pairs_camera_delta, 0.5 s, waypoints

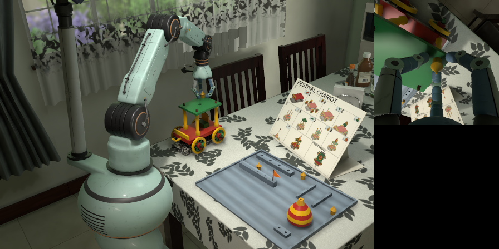R 73 -141 1850, 3 90 43, 77 -30 57, 32, tips 0 -23 146, 23 13 146, -20 12 146. Base. Camera 961, -6 -88 -47

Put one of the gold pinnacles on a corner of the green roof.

position x=+0 y=-9 z=-5 grip=-1 thumb thumb_x=+0 thumb_y=+0 thumb_z=+0 index index_x=-2 index_y=-1 index_z=+1 middle middle_x=+0 middle_y=+0 middle_z=+0
